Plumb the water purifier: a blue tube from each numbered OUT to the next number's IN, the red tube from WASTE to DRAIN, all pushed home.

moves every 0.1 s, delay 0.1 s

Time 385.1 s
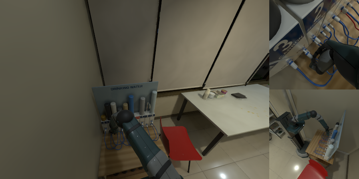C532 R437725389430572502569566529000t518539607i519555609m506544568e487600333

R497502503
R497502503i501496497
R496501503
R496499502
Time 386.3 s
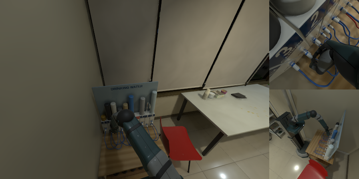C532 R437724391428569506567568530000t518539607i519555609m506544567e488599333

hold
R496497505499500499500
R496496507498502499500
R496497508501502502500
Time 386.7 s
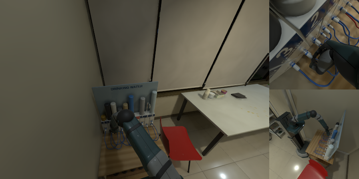C532 R437724391428569507568568528000t518539607i519555608m506544568e487599333

R496498508506500505500
R497498507508500506500
R496498507508500507500
R495498507506500505500
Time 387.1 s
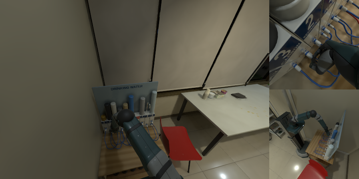C532 R437723393424564513565570531000t518539607i519555608m506544568e488598334

R495498507
Rt501506497i501495497
Rt501507497m500500499
Rt501507496i501494496
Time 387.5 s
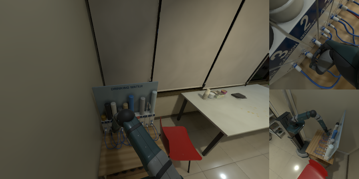C532 R437723393423562516563570532000t518539607i519554608m506544568e488598334

R494499507502502503500t501508496
R493501507502505506500i502493496
R492500510502505505500t501509495i502493495
R490499513t501510495i502492495
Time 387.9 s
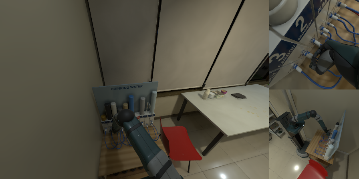C532 R437723394422559520562572530000t518539607i519554609m506544567e488598334

R489498514t501511494
R487497516i501492494m500500499
R487497516t501512494i501491494
R488497514t501513493
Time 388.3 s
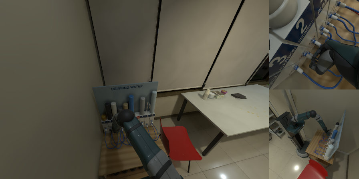C532 R437723396422559521563573529000t518538607i519553608m506544566e488599336

R492500507i502490493m500500499
R495501501t501515492i501490492
R494501500t501516491i501490492m500501499
Rt501517490i501489491m500501499
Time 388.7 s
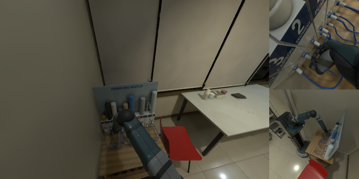C532 R438723394421558522562573529000t518537608i520552609m506544565e489598334

R494501499t502518490m500501499
Rt502518489i503488490m500500499
Rt502519488i503487489m500500499
R501501502500500500500m500500499
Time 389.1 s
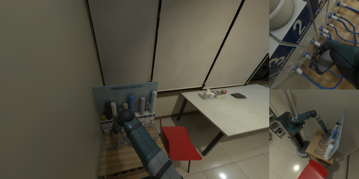C532 R438723394421558522562573530000t518537608i519552609m506545564e489598334

Rm500500499
Rt502520488
Rt502518490i503489491
Rt501516492i502491492
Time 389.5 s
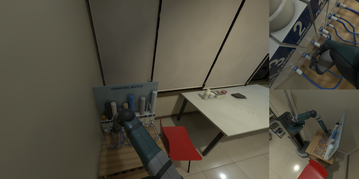C532 R439723394422558522562573530000t518537608i519551610m506545563e489598334

R496501499t501511494i501495494m500500502
R493502498500499501500t501501498i500505497m500499505
R492501498t500492498i498514498m500500506
R493501497501499501500t501489499i498517500m500499505
Rt500489500i497519502m500500502
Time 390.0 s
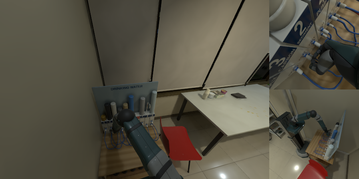C532 R438723394422558522562573529000t517536608i519552606m506544567e488598334

Rt500495499i498517501m500500502
R495503497i498515501m500500502
Ri498514501
Ri498512501m500500504
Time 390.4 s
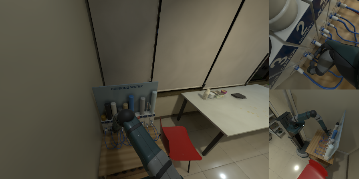C532 R437723395421558522562573530013t517526607i518565607m506544570e489598334

Ri499511501m500500503
R497501495
R499497493
R501490491
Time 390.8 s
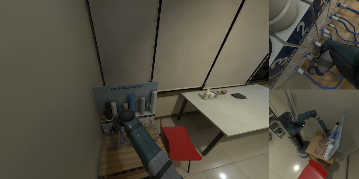C532 R438723395421558522562573530014t517527606i517568607m506544574e489598334

R505482488i499508500
R511473486502496499500
R519465483503492497500i500504500
R532464478505488495500
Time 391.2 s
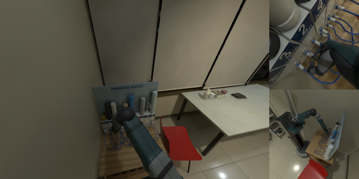C532 R438717389421557521561573532016t517526606i517571608m506544574e490591329

R538471473507485493500i500497500
R537478468508483493500i501493500
R537479465508483492500
R538478464507484492500i501495500
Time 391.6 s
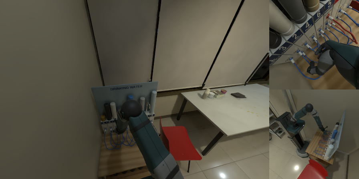C532 R452704378422562511558564551016t517526606i517572608m506544574e497574325

R538478465507485492500i500498500
R535480468507486492500
R531482471507487493500
R526485475506489494500
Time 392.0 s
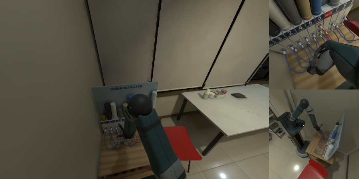C532 R468695363429570501551550570014t517527606i517567608m506544574e506561317

R521488480504492495500
R516491485502494496500
R511494490502496497500
R506496494
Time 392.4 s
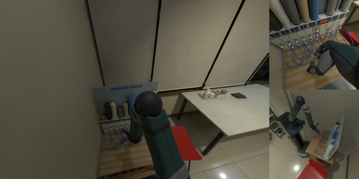C532 R478690354435576497545541579014t517527606i517567608m506544574e512555311

R502499498500499499500
R499500500
hold
hold
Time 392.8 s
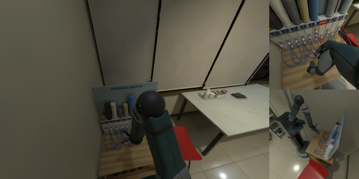C532 R480689352436577497544540581014t517527606i517567608m506544574e513553310

hold
R507502505500503500500t500498500i500502500
R514505511499506501500
R521508517498509501500
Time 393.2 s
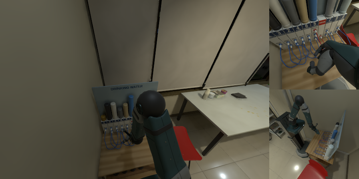C532 R481690354436577498546540579015t517526606i517568608m506544574e514554311

R528511522498512501500
R536513527498514501500
R541514532498516501500
R546516535497517501500
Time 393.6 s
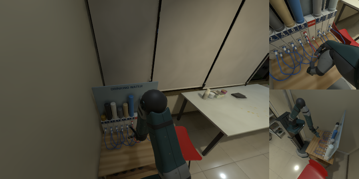C532 R494694364435576508559543568017t517525606i517569608m506544574e518557318

R549517537497517501500
R550517537497517501500
R550516537497516501500
R550516537498516501500
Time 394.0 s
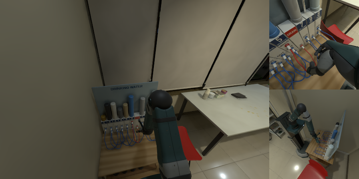C532 R513702380437575520573547549017t517525606i517569608m506544574e527564328

R551517537498515501500
R551517537498515501500
R550516537498514502500
R546515534498512501500
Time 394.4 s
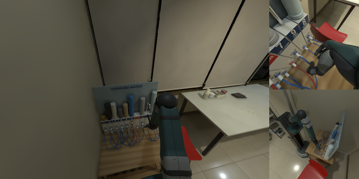C532 R533709397441575531581551530017t517525606i517569608m506544574e538573336

R541514530498510501500
R534513524499508501500
R528512519499507501500
R519511513500505501500
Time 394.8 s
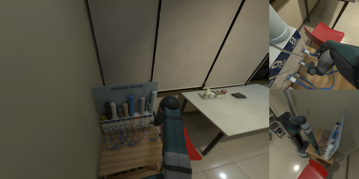C532 R548715409445575537583553517017t517525606i517569608m506544574e547582341

R512510507500503500500
R506507503
hold
hold
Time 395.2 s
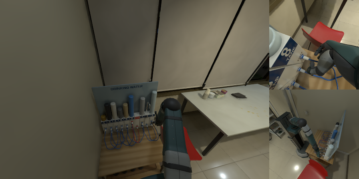C532 R553718412446575539583553514017t517525606i517569608m506544574e549588343

hold
hold
R499505500
R498510501
R498513502
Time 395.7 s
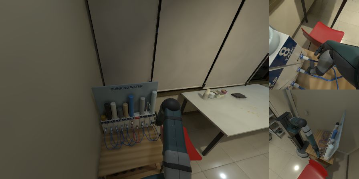C532 R552720412446575539583553514017t517525606i517569608m506544574e550588344

R498514502500499500500
R498515501
R499515502
R501515503
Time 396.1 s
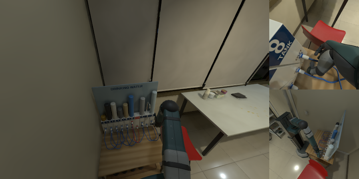C532 R552726413445575538583553515017t517525606i517569608m506544574e549593346

R502515502
R501515502
R499515502
R496512501
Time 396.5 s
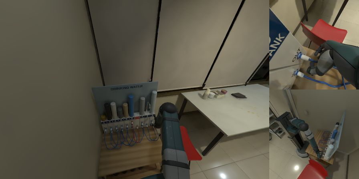C532 R552733414445575538583553515017t517525606i517569608m506544574e550600348

R495509500500499500500
R496507500
R497505500
R498503500
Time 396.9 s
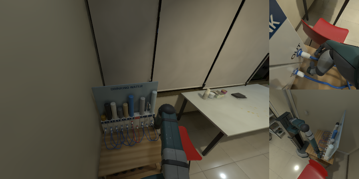C532 R550736414445575538583553516017t517525606i517569608m506544574e549604349

R499501500
hold
hold
Rt500499500
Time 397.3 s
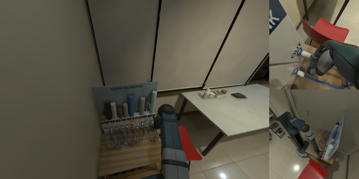C532 R550737414445574538583554516017t517525606i517569608m506544574e549604350

Rt500505500i500495500
R500501501
R500502502t500504500i500495500
Rt500502500i500495500
Ri501495500
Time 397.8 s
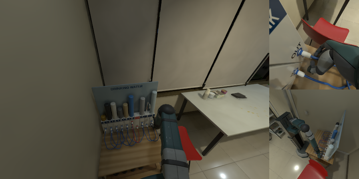C532 R550737415445574538583554516010t517529606i517565608m506544574e549605350

Rt501502500i501495500
Rt501503500i501495500
Rt500504500i500495500
Rt500504500i500495500
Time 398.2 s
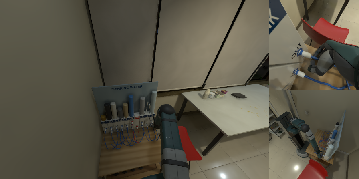C532 R550737415445574538583554516006t518531606i519559608m506544574e549605350

Rt500504500i500495500
Rt500503500i501495500
Rt500503500i501495499
Rt500503500i501495499
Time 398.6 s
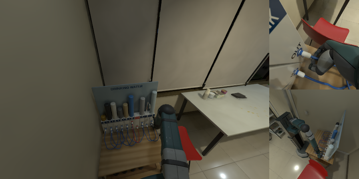C532 R550737415445574538583554516000t518535607i519554608m506544574e549605350

Rt500504499i500499499
Rt500502499i500497498
Rt501508495i502491494m500500498
Rt501513492i503486491m500500497
Rt502514492i503485490
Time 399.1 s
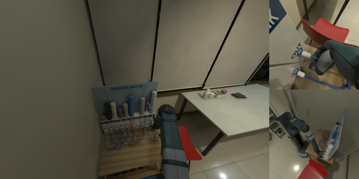C532 R550737415445574538583554516000t518536607i519554609m506544574e549605350

Rt501514492m500500497
Rm500500497
Rm500500497
Rm500500497
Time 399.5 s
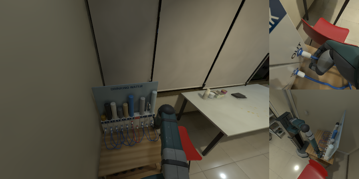C532 R550737415445574538583554516000t518537606i519553608m507544570e549605350

Rm500500497
Rm500500497
R499501501m500500497
Rm500500497
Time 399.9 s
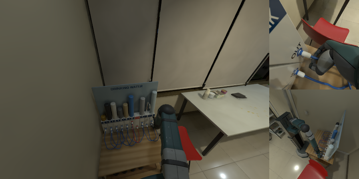C532 R550737415445574538583554516000t518537606i519553608m507544566e549605350

hold
R499500503m500501498
R499500505500499500500
R500499508
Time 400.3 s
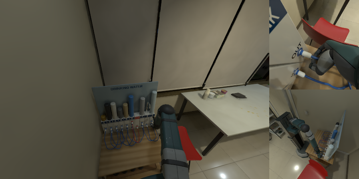C532 R549737415445574538583554516000t518537606i519553608m507545563e548605350

R500498511
R500497514
R500497517
R500496519
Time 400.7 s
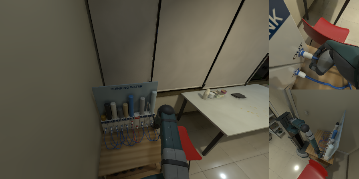C532 R549737417445575537583554516000t517537606i519553608m507545563e548606351

hold
R500497514
R500499505
R500500500
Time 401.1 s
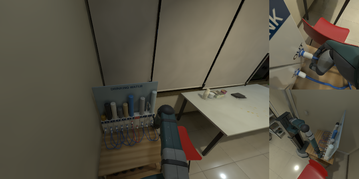C532 R549737417445574537583554516000t517537606i519553608m507545563e548606351

R500501500
hold
hold
R500500500500500500500
hold
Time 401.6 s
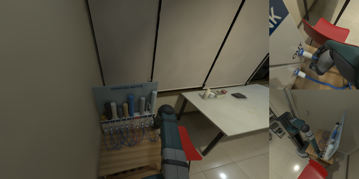C532 R550738416445574537583553516000t517537606i519552608m507545563e549605350

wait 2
Ri503486491
Rt502510494i502490493m500500502
Rt501500499i500503498
Rt500490501i498514500m500500508
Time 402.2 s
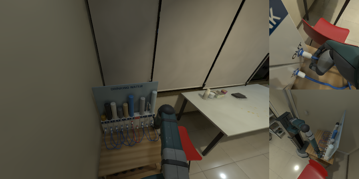C532 R550737415445575537583553516000t517537606i519552608m507545563e549605350

Rt500488501i498517500m499500508
Rt500486502i498516500
Rt500490500i499507500m500499505
hold
